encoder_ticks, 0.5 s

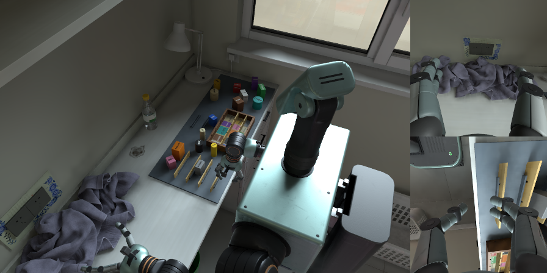R joints -24 18 123 16 -92 10, 308 -292 68, 9 0 -100, 100 0 9, 39, tips 0 -29 146, 12 28 146, -12 28 146. L joints -29 6 138 -3 -31 98, 481 247 316, 98 0 -19, 0 -100 0, 126, tips 0 75 145, 12 -74 147, -12 -74 147. Torso joints 810. Base. Camera 47 453 1210, 30 -60 -74, -90 -43 -1
1774,2255,3447,2229,998,2158,39,0,-29,146,12,28,146,-12,28,146,1722,2113,3619,2014,1701,3165,126,0,75,145,12,-74,147,-12,-74,147,810,0,0,2048

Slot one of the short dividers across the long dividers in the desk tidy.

1811,2236,3422,2218,983,2142,31,0,-24,146,12,24,146,-12,23,146,1724,2114,3617,2013,1700,3166,126,0,75,145,12,-74,147,-12,-74,147,810,0,0,2048
